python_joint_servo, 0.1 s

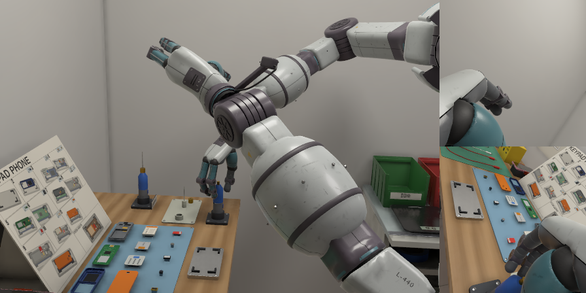R joints 105 65 -118 107 91 -27 -15, 631 -281 100, 0 -1 -100, 62 79 0, 43, tips 22 26 153, 34 89 155, 9 89 154. L joints 35 40 -11 125 77 -23 50, 633 106 516, 16 -99 0, -89 -14 -43, 119, tips 21 14 152, 30 -130 154, 6 -130 154. Torso joints 530. Base. Camera 423 1155 630, 14 -95 -27, -99 -15 2
right.servo_j([1.841, 1.126, -2.063, 1.859, 1.592, -0.472, -0.265])
right.gripper.move(0.043)
right.move_thumb(0.022, 0.026, 0.153)
right.move_index(0.034, 0.089, 0.155)
right.move_middle(0.009, 0.089, 0.154)
left.servo_j([0.610, 0.691, -0.199, 2.185, 1.349, -0.397, 0.881])
left.gripper.move(0.119)
left.move_thumb(0.021, 0.014, 0.152)
left.move_index(0.030, -0.130, 0.154)
left.move_middle(0.006, -0.130, 0.154)
torso.move(0.530)
base.move(0.000, 0.000, 0.000)

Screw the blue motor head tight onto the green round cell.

right.servo_j([1.729, 1.119, -1.903, 1.787, 1.854, -0.606, -0.695])
right.gripper.move(0.042)
right.move_thumb(0.022, 0.027, 0.153)
right.move_middle(0.009, 0.090, 0.154)
left.servo_j([0.614, 0.690, -0.199, 2.186, 1.346, -0.399, 0.885])
torso.move(0.529)
